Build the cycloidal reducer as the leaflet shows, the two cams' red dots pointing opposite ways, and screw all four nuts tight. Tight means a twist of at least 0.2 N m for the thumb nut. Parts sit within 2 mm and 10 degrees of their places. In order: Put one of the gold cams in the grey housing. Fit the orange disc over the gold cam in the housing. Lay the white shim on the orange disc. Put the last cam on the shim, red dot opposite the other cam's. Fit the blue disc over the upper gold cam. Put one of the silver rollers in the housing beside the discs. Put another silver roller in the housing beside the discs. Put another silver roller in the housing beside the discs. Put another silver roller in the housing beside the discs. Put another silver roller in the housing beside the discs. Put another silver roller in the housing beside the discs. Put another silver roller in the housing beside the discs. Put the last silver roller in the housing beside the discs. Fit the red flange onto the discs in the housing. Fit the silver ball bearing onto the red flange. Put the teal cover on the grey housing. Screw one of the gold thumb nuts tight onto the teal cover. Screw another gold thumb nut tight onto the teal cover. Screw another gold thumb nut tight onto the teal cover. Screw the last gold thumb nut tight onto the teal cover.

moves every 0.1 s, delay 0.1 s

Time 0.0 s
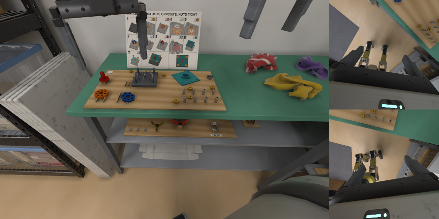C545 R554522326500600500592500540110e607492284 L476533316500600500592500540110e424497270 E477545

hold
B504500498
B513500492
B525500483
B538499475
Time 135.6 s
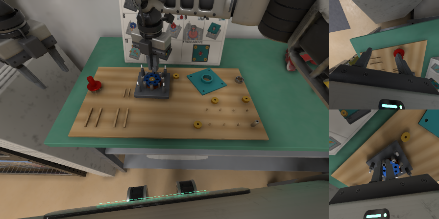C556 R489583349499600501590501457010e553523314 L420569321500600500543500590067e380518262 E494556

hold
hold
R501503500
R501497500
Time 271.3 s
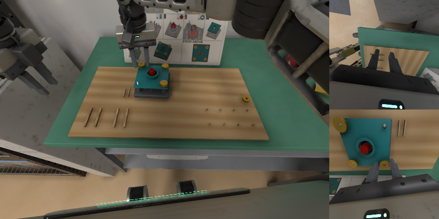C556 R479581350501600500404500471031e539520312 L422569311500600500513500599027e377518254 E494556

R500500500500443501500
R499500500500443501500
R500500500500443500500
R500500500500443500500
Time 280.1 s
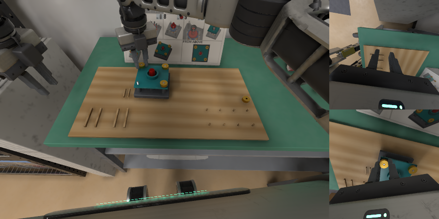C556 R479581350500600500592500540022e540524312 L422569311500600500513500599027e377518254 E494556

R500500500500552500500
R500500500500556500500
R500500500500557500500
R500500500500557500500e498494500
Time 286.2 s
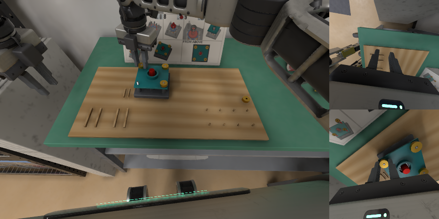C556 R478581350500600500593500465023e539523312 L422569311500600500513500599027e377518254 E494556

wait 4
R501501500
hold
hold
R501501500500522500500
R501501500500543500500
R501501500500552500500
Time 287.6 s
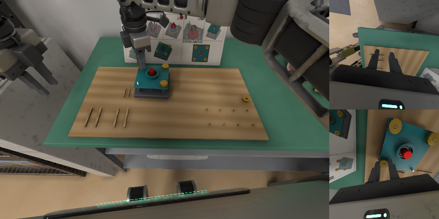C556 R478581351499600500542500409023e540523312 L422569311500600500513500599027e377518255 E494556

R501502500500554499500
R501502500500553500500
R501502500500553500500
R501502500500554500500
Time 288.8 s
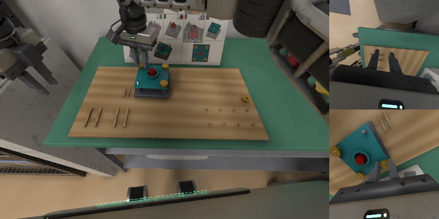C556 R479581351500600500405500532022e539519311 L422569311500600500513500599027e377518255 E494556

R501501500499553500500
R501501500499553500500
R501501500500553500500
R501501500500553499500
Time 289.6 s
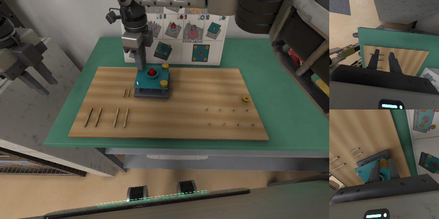C556 R479581350500600499523501597024e538517311 L422569311500600500513500599027e377518255 E494556

hold
R500501500500501500514
R500501500500501500507
hold
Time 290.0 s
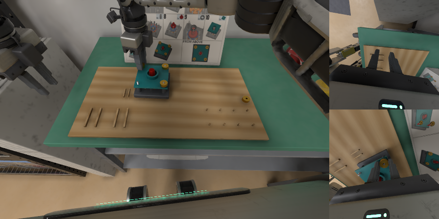C556 R479581350500600500529500596037e538517311 L422569311500600500513500599027e377518255 E494556

hold
hold
hold
R499492500
R500484500500499500500
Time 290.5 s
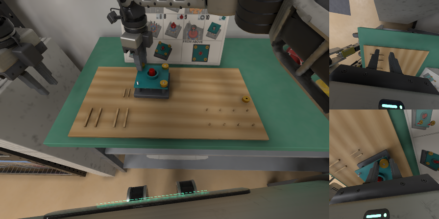C556 R479581350500600500529500596031e538517311 L422569311500600500513500599027e377518254 E494556

R506478498500497500500
R515478496500495500500e517481500
R527486492500490500500e533483501
R538496488500485500506
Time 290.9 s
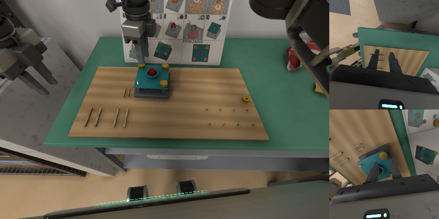C556 R482573350500600500525500597031e542512311 L422569311500600500513500599027e377518254 E494556

R547504486500481500500
R551507484499479500500
R552510484499479500500
R552511484500479500500
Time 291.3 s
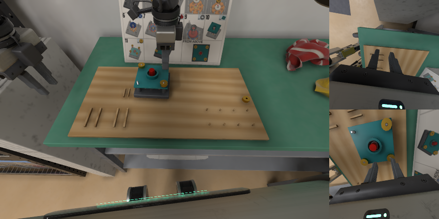C556 R503574343500600500496500600037e564509311 L422569311500600500513500599027e377518254 E494556

R553512484500479499500
R553512484499480499500
R552512484499480499500
R552512483500479500500
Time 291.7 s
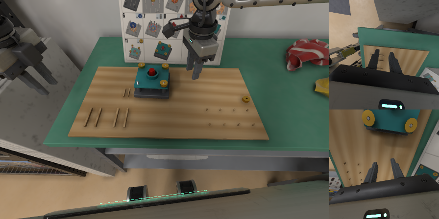C556 R525579337500600500466500594037e586510305 L422569311500600500513500599027e377518254 E494556

R552511483500479500500
R553512484499480500500e541507468
R552512485499480499500
R551511484500479499500
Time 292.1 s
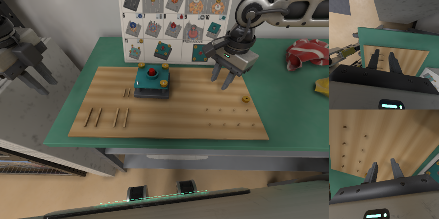C556 R548584330500600500439500579037e605514293 L422569311500600500513500599027e377518254 E494556

R549510485500480500500
R544510487500483500500
R532508490500487499500
R520504493500492499500
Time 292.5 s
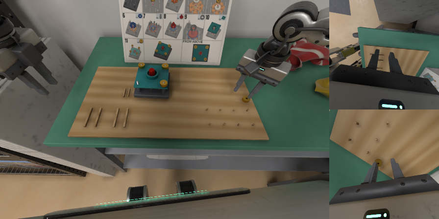C556 R566589325499600500422499563037e618520277 L421569312500600500514500599027e376519256 E494556

R509502497500496500500
hold
hold
hold
hold
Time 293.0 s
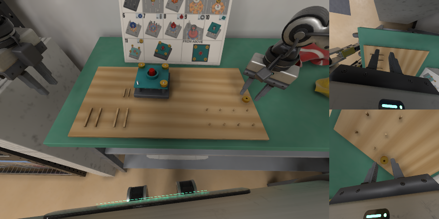C556 R571589323500600500417499555037e622521273 L422569311500600500513500599027e377518254 E494556

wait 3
R500503500
R500507499500501500500
R500509499
R499509500
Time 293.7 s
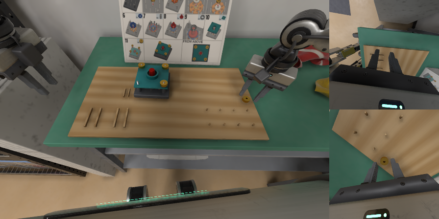C556 R571591323500600500417500556037e622522273 L422569311500600500513500599027e377518254 E494556

R499508500
R500506500
hold
hold
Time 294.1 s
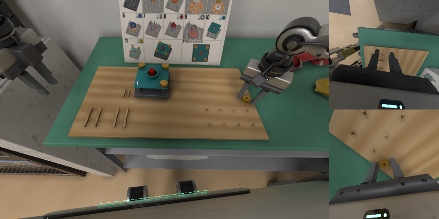C556 R571594323500600500417500556037e621522274 L422569311500600500513500599027e377518254 E494556

R500500500500500500463
hold
hold
hold
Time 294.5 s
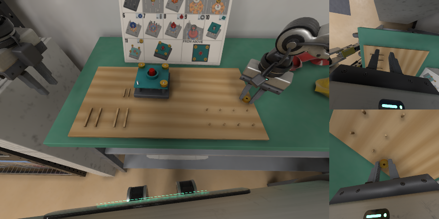C556 R571594323500600500417500556023e621522274 L422569311500600500513500599027e377518254 E494556

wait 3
R500497500
R499494500500499500500
R495488501500495500500
R489484501500488500500
R478481502500477500500e491488514
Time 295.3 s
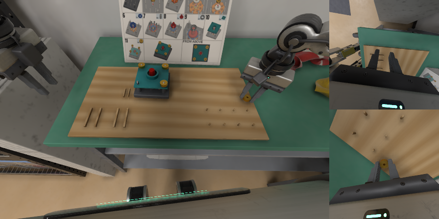C556 R570592323500600500416500554023e621522274 L422569311500600500513500599027e377518254 E494556

R468480502500467500500
R461479503500459500500
R459480503500456500500
R458480504500455500500
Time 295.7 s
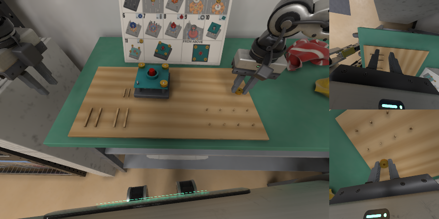C556 R558583324500600500401500512023e616517282 L422569311500600500513500599027e377518254 E494556

R457480504500454500500e473485527
R457482503500454500500e470485526
R457485503500454501500e469489524
R458491503500454501500e468494523
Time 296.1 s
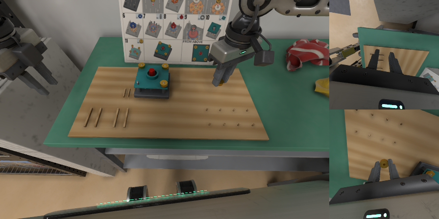C556 R542576325500600500411500454023e604511294 L422569311500600500513500599027e377518254 E494556

R458496503500455500500
R458498503500455500500
R457499504500454501500
R457500504500454501500
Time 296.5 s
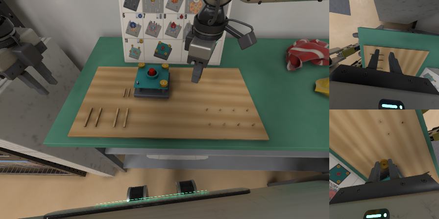C556 R521572326501600500467500406023e589509303 L422569311500600500513500599027e377518254 E494556

R458500503500454501500
R458500503500454500500e460502513
R458500503500454500500e461501510
R457500503500454501500
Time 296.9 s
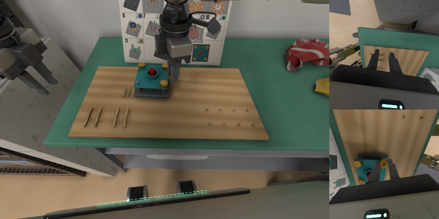C556 R503572327500600499534499406023e573511310 L422569311500600500513500599027e377518254 E494556

R458501504500455501500
R460503504501458501500
R465504503501462500500
R474508502500471500500
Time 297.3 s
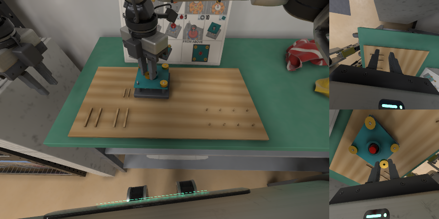C556 R485573328500600499584499446023e555514313 L422569311500600500513500599027e377518254 E494556

R484510501500482501500
R493508501500492501500
R498503500501497500500
R500500500
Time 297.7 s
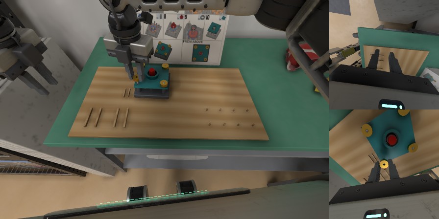C556 R478576329500600499596500473023e548517313 L422569311500600500513500599027e377518254 E494556

hold
hold
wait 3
R500501500
R500502500500501500500
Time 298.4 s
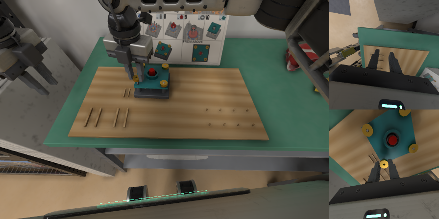C556 R477576329500600500596500474023e547517313 L422569311500600500513500599027e377518254 E494556

R500504500
R500506500
R500506500
R500505500
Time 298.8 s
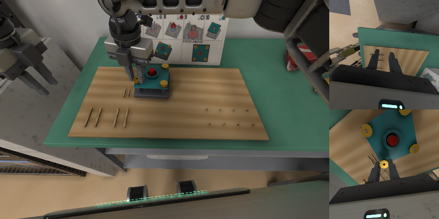C556 R478578329500600500596500473023e547518313 L422569311500600500513500599027e377518254 E494556

R500505500
R500504500
R500503500
hold
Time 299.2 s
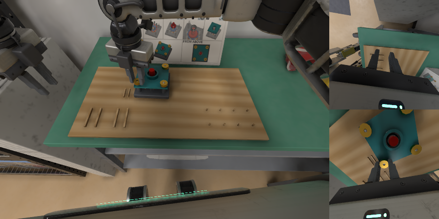C556 R477580329500600500596500473023e547519313 L422569311500600500513500599027e377518254 E494556

hold
R500501500500522500500
R500501500500545500500
R500501500500554500500
R500500500500554500500
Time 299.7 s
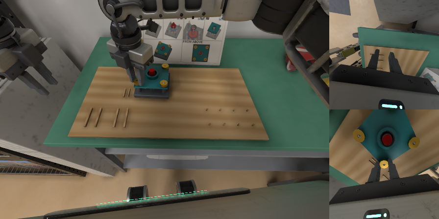C556 R477580329500600500583500444022e547518313 L422569311500600500513500599027e377518255 E494556

R500500500500554500500e499493499
R500500500500555500500
R500500500500555500500
R500500500500554500500
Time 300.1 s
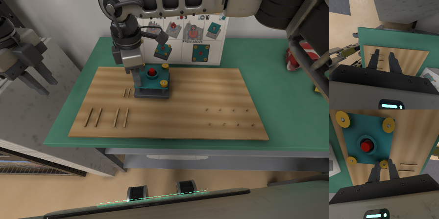C556 R477580329500600500518500402022e547516312 L422569311500600500513500599027e377518254 E494556

R500500500500554500500
R500500500500554500500
R500500500500555500500
R500500500500555500500e498491498
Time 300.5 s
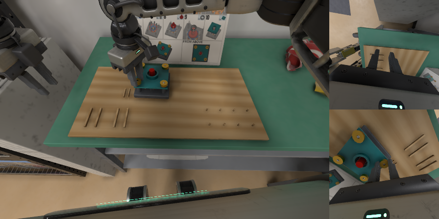C556 R477580329500600500442500418022e547514312 L422569311500600500513500599027e377518255 E494556

R500500500500554500500
R500500500500554500500
R500500500500555500500
R500500500500555500500
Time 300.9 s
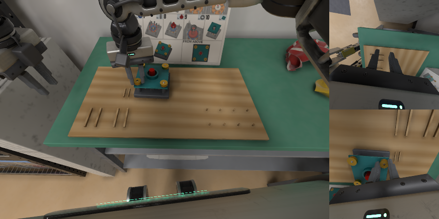C556 R478580329500600500403500475022e546511311 L422569311500600500513500599027e377518255 E494556

R500500500500554500500
R500500500500554500500
R500500500500555500500
R500500500500555500500
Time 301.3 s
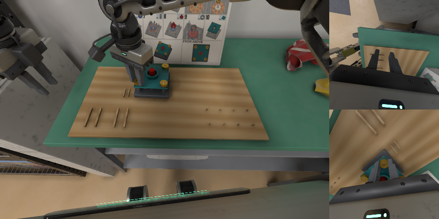C556 R477580329500600500414500552022e545508311 L422569311500600500513500599027e377518254 E494556

R500500500500554500500
R500500500500551500500e495489496
R500500500500533500500
hold
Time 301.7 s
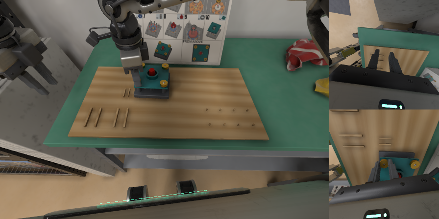C556 R477580329500600500486500599022e544505309 L422569311500600500513500599027e377518254 E494556

hold
R500500500500500500500
hold
R500500500500500500514
R500500500500500500509
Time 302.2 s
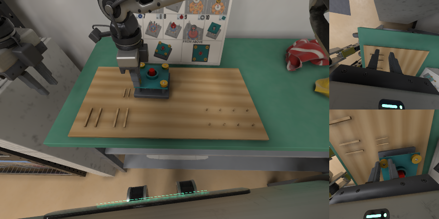C556 R477580329500600500497500600022e543504309 L422569311500600500513500599027e377518254 E494556

hold
hold
R500500500500490500500
R500500500500468500500
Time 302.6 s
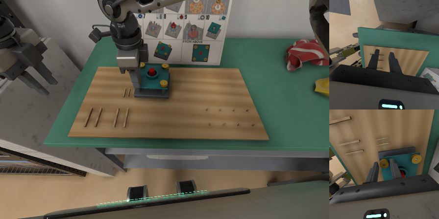C556 R477580329500600500495500600031e543504309 L422569311500600500513500599027e377518254 E494556

R500500500500450500500
R501501501500444500500
R500501500500443500500
R500500500500443500500
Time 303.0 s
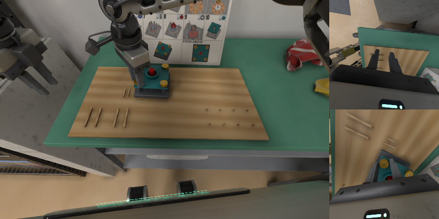C556 R478581329500600500432500573031e545507310 L422569311500600500513500599027e377518254 E494556

R500500500500443500500
R500500500500443500500
R500501500500443500500
R500500500500443500500
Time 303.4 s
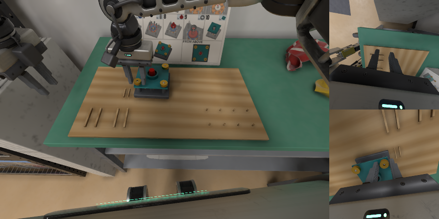C556 R477581329500600500400500498031e546511311 L422569311500600500513500599027e377518254 E494556

R500500500500443500500
R500500500500443501500
R500500500500443500500
R500500500500443500500
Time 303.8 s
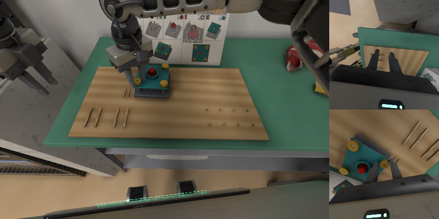C556 R478581329499600500435499424031e547514312 L422569311500600500513500599027e377518254 E494556

R500500500500443500500e500501500
R500500500500443500500
R500500500500443500500
R500500500500443500500
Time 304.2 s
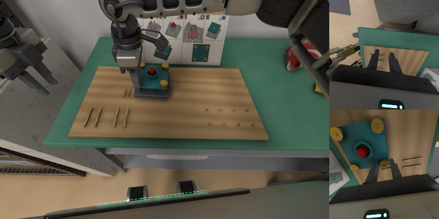C556 R478580329500600500513500401031e547515312 L422569311500600500513500599027e377518254 E494556

R500500500500443500500
R500500500500443500500
R500500500500443500500
R500500500500443500500
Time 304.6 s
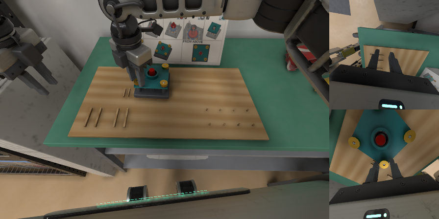C556 R478580329500600500582500443031e547518313 L422569311500600500513500599027e377518254 E494556

R500500500500443500500
R500500500500443500500
R500500500500443500500
R500500500500443500500
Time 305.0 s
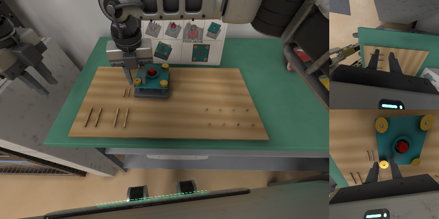C556 R478580329500600500597500523031e548520313 L422569311500600500513500599027e377518254 E494556

R500501500500454500500
R500501500500476499500
R500500500500493499469
R500499500500499500500
